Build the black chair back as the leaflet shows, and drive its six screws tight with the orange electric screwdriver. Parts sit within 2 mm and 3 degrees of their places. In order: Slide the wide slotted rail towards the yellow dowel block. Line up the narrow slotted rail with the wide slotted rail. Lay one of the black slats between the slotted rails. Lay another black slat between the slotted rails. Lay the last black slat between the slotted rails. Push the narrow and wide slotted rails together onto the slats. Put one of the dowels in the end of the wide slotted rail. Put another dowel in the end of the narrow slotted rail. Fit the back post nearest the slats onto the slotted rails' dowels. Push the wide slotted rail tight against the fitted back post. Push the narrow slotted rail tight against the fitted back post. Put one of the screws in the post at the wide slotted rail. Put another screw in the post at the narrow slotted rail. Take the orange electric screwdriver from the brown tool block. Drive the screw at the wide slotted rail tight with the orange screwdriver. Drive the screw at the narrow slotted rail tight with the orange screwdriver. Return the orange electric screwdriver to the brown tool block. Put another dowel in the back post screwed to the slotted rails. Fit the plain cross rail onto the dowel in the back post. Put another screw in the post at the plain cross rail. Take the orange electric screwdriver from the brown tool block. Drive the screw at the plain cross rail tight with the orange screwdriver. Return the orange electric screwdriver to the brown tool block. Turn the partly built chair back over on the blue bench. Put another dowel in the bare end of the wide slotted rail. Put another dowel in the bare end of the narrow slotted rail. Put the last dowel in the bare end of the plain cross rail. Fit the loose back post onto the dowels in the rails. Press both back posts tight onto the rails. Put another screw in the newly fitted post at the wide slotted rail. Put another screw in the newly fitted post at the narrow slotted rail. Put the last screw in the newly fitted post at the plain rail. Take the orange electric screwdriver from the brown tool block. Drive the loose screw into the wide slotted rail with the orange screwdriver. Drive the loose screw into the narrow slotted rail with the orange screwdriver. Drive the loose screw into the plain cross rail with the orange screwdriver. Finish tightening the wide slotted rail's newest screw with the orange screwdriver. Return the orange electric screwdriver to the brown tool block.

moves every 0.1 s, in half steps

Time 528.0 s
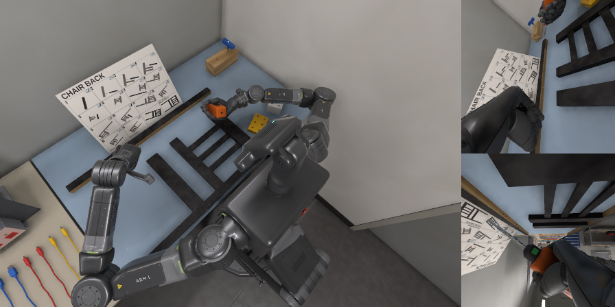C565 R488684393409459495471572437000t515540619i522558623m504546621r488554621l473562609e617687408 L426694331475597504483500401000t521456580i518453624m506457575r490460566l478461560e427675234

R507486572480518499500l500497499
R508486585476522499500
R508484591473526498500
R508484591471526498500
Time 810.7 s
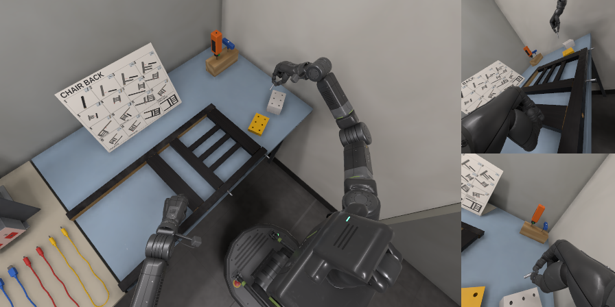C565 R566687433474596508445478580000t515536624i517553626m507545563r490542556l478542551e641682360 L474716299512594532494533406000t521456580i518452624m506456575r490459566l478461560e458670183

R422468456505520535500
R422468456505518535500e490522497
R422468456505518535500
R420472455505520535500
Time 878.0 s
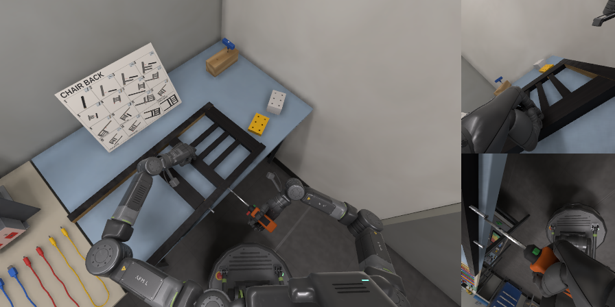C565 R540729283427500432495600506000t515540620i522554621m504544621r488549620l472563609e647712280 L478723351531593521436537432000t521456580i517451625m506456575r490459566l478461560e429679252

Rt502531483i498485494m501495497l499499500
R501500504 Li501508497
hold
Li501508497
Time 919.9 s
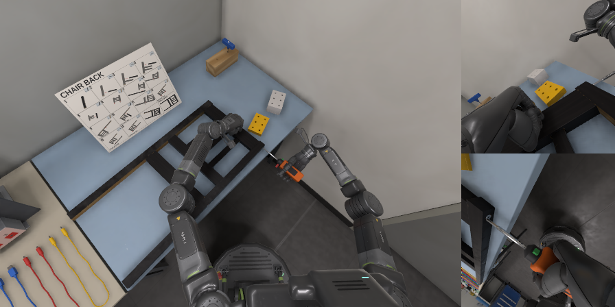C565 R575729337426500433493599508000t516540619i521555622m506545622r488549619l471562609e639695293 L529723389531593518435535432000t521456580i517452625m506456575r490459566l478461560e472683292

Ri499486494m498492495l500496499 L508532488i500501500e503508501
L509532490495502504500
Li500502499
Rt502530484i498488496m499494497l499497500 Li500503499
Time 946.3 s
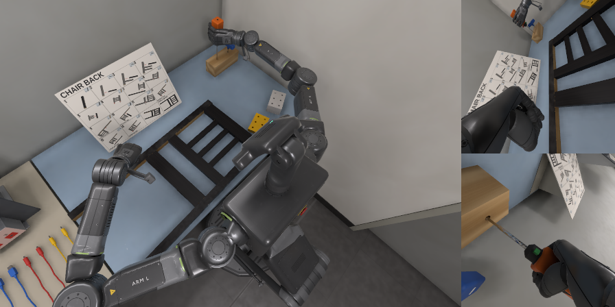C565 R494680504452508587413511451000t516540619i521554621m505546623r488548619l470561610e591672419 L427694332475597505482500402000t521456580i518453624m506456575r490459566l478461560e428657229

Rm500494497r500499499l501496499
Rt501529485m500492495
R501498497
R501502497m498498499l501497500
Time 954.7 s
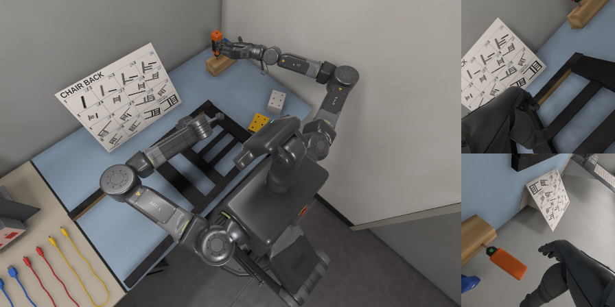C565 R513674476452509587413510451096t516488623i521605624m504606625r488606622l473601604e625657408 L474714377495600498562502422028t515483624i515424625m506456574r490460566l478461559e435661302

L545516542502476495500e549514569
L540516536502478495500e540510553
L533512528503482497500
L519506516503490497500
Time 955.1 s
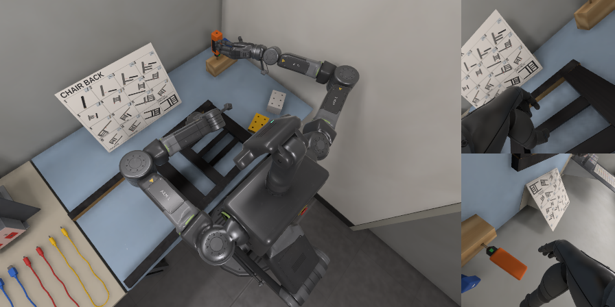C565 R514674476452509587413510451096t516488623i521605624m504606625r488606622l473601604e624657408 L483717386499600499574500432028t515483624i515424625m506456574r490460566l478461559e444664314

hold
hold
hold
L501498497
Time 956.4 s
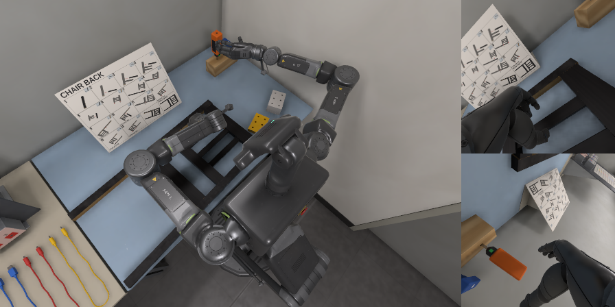C565 R513674475452509587413510451096t516488623i521605624m504606625r488606622l473601604e625657408 L484722387500600500574500433028t515483624i515424625m506456574r490460566l478461559e445667315

L500536496501498502500
L499528498
L498516501
L494504502
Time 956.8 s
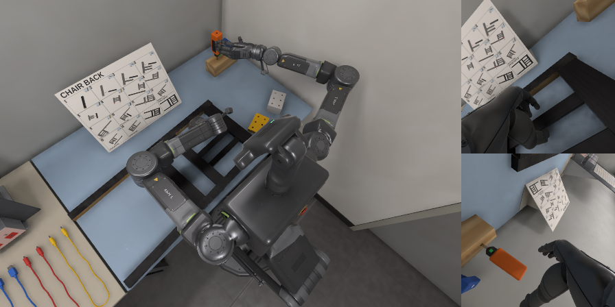C565 R513674475452509587413510451096t516488623i521605624m504606625r488606622l473601604e625657408 L484727387499600500575500434028t515483624i515424625m506456574r490460566l478461559e445670315

L494500502
hold
hold
hold
L502486495
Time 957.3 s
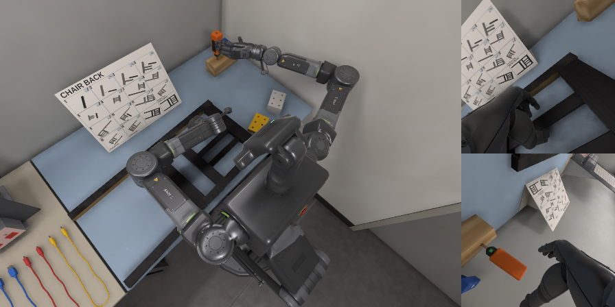C565 R513674475452509587413510451096t516488623i521605624m504606625r488606622l473601604e625657408 L483727387499600500575500434028t515483624i515424625m506456574r490460566l478461559e445670315

L507474491e501482502
L520470479e501480504
L536474466e505486507
L552484453e508496510
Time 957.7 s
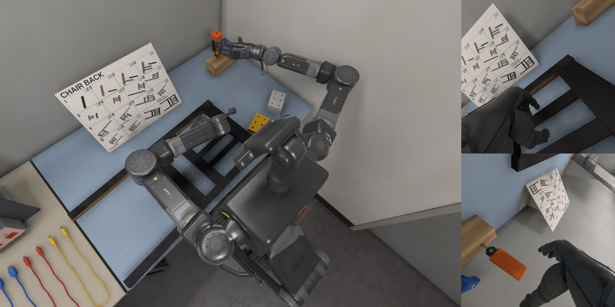C565 R513674475452509587413510451096t516488623i521605624m504606625r488606622l473601604e625657408 L487722384499600500575501434028t515483624i515424625m506456574r490460566l478461559e445667316

L560494446e514502514
L548512457
L530524473
L510526487
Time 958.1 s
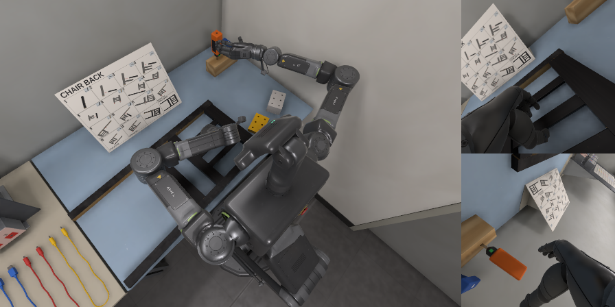C565 R514674475452509587413510451096t516488623i521605624m504606625r488606622l473601604e624657408 L497725375499600500575501434028t515483624i515424625m506456574r490460566l478461559e448669318

L499518498
L494510502
L494502502
hold
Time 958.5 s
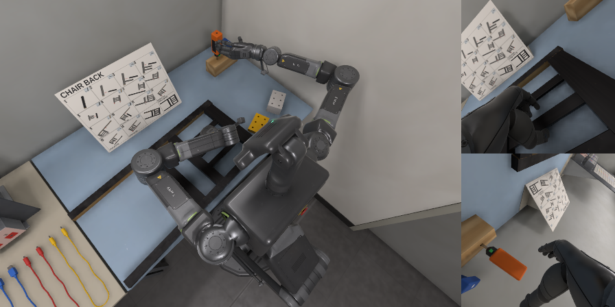C565 R513674475452509587413510451096t516488623i521605624m504606625r488606622l473601604e624657408 L496727376499600500575501434028t515483624i515424625m506456574r490460566l478461559e448671318

hold
hold
L499498498
L497498499
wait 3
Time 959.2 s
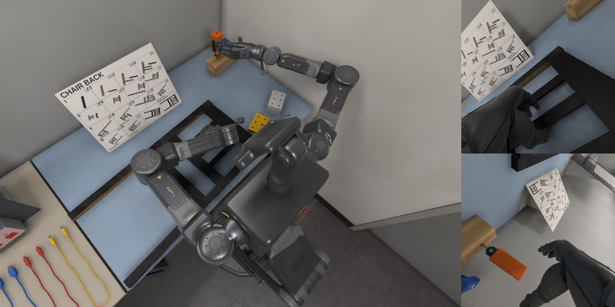C565 R513674475452509587413510451096t516488623i521605624m504606625r488606622l473601604e624657408 L496727376499600500575501434028t515483624i515424625m506456574r490460566l478461559e448671318

L508498493
L514498486
L516498485
L512498487
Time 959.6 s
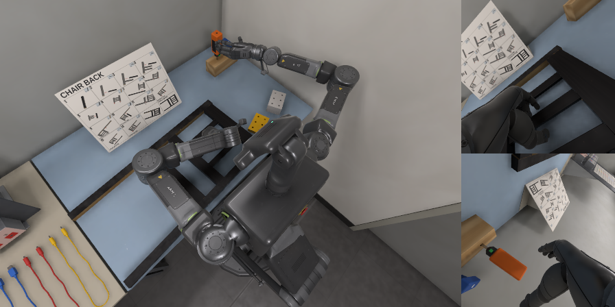C565 R513674475452509587413510451096t516488623i521605624m504606625r488606622l473601604e624657408 L498727374499600500575501434028t515483624i515424625m506456574r490460566l478461559e448671318

L509498490
hold
L502498495
L502498495
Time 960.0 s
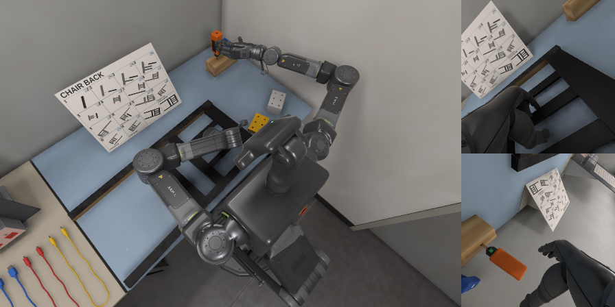C565 R513674475452509587413510451096t516488623i521605624m504606625r488606622l473601604e624657408 L499727373499600500575501434028t515483624i515424625m506456574r490460566l478461559e449672319

hold
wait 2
L501498497
L502498495
hold
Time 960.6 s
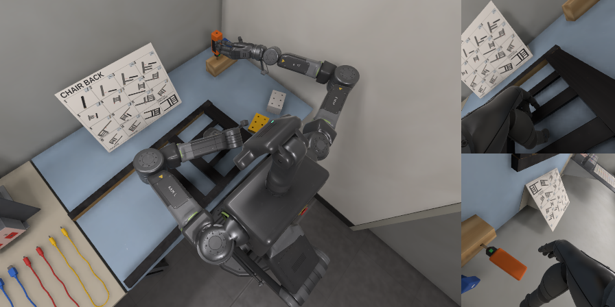C565 R513674475452509587413510451096t516488623i521605624m504606625r488606622l473601604e624657408 L500727373499600500575501434028t515483624i515424625m506456574r490460566l478461559e449672319

hold
hold
L496486501
L493472503
L494452500500502500500e496468500
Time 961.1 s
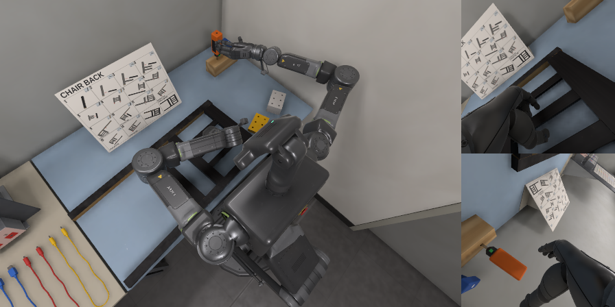C565 R513674475452509587413510451096t516488623i521605624m504606625r488606622l473601604e624657408 L499725373499600500575501434028t515483624i515424625m506456574r490460566l478461559e449671319

L493440494500504500500t500502500i500497500e491448495
L478434477500508500500t500508500i500491500e475442475
L460436458499516503500t500513500i500486500
L445444442497522503500t500517500i500483500
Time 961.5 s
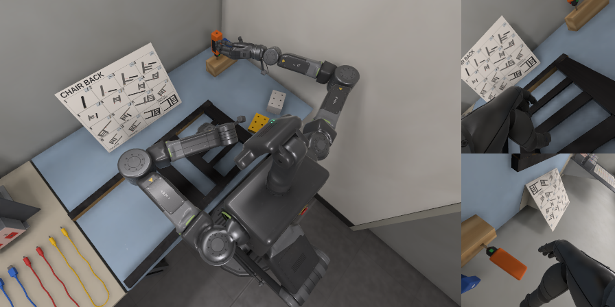C565 R514674475452509587413510451096t516488623i521605624m504606625r488606622l473601604e624657408 L493711368498600499569501428043t515492624i515413626m506456574r490460566l478461559e443660313

L435446433497524503500t500518500i500483500
L431450430495526504500t500517499i500484498
L431450429496528506500e443468383
L434452432495526504500
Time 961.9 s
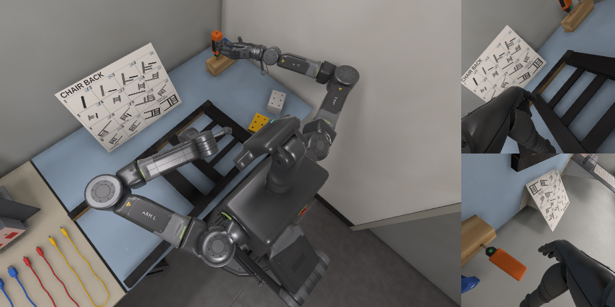C565 R513674475452509587413510451096t516488623i521605624m504606625r488606622l473601604e624657408 L480702355495600498556501417070t515511623i515396624m506456574r490460566l478461559e430654291

L438454436497524503500
L450464449497520503500
L464474463499514503500
L484486481498506501500
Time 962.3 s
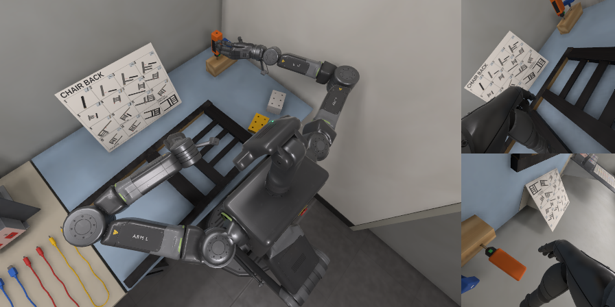C565 R513674475452509587413510451096t516488623i521605624m504606625r488606622l473601604e625657408 L468694344492600497543501410071t515512623i515395624m506456574r490460566l478461559e424652271

hold
hold
hold
hold
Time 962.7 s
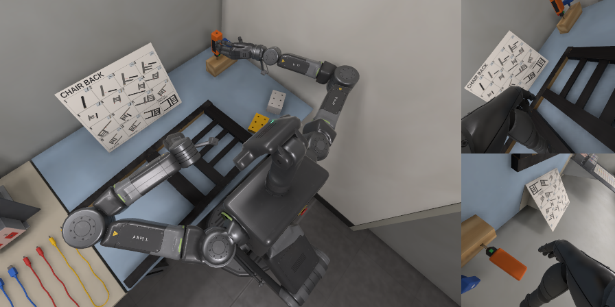C565 R513674475452509587413510451096t516488623i521605624m504606625r488606622l473601604e625657408 L468694344492600496543500410071t515512623i515395624m506456574r490460566l478461559e424652270

hold
hold
hold
hold
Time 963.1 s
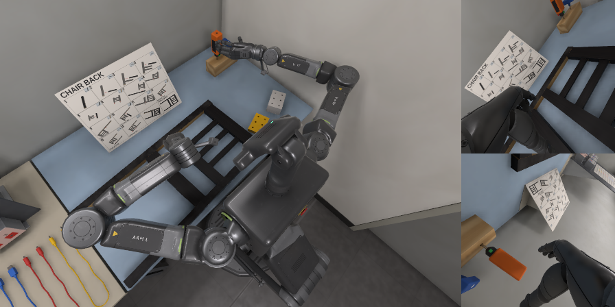C565 R513674475452509587413510451096t516488623i521605624m504606625r488606622l473601604e625657408 L468694344492600496543500410071t515512623i515395624m506456574r490460566l478461559e424652270

hold
hold
hold
hold
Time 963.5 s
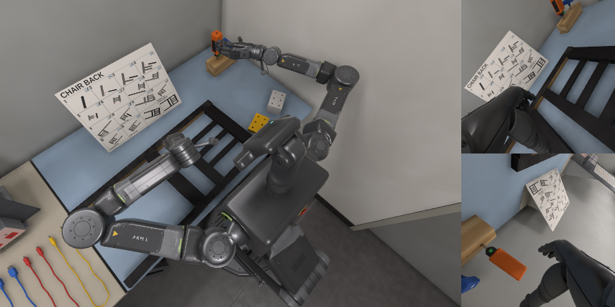C565 R513674475452509587413510451096t516488623i521605624m504606625r488606622l473601604e625657408 L468694344492600496543500410071t515512623i515395624m506456574r490460566l478461559e424652270

done
